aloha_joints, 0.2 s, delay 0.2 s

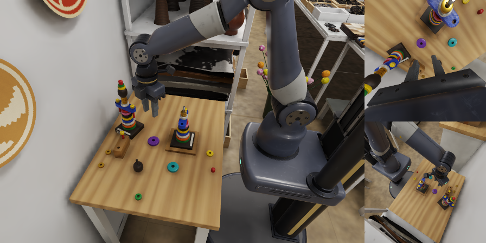R joints -4 33 84 0 64 -56, 518 33 191, 0 0 -100, -87 50 0, 35. Torso joints 471. Base. Camera 310 577 677, 12 -72 -68, -98 -19 2
[-0.071, 0.568, 1.458, -0.002, 1.119, -0.976, 0.31, 0.471, 0.000, 0.000, 0.000]

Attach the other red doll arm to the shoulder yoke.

[-0.120, 0.828, 1.151, 0.002, 1.160, -0.929, 0.31, 0.471, 0.000, 0.000, 0.000]
